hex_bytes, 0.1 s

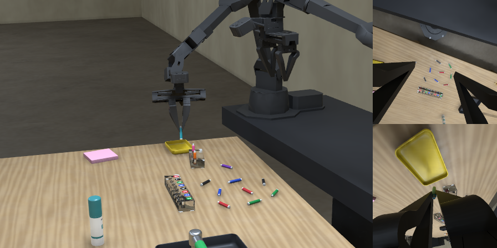R -29 472 1626, 4 89 -46, 100 0 8, 6. L 210 289 1430, 3 100 -2, 33 -3 -95, 66. Camera 544, -1 27 96, 100 3 0

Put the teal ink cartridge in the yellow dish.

8617EC8198177A7812FA7800800800800800800000
